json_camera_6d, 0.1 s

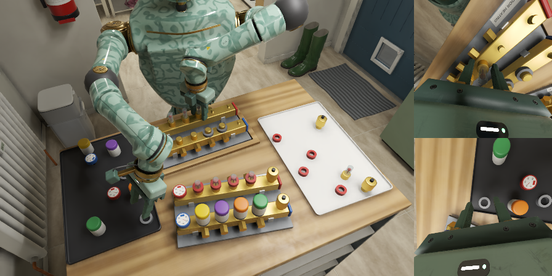R -178 182 741, -27 79 55, -66 -57 49, 46. L -27 -84 966, 4 63 77, 78 46 -42, 38. Base. Camera 767, -4 -63 -78
{"right": {"position": [-0.178, 0.182, 0.741], "rotation": [-0.701, 0.232, -0.674, -0.660, -0.568, 0.492], "gripper": 0.046}, "left": {"position": [-0.027, -0.084, 0.966], "rotation": [0.619, -0.623, 0.478, 0.784, 0.459, -0.418], "gripper": 0.038}, "base": [0.000, 0.000, 0.000]}

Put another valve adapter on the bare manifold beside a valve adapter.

{"right": {"position": [-0.178, 0.182, 0.741], "rotation": [-0.701, 0.232, -0.674, -0.660, -0.567, 0.492], "gripper": 0.046}, "left": {"position": [-0.027, -0.084, 0.965], "rotation": [0.144, -0.770, 0.622, 0.989, 0.084, -0.125], "gripper": 0.038}, "base": [0.000, 0.000, 0.000]}
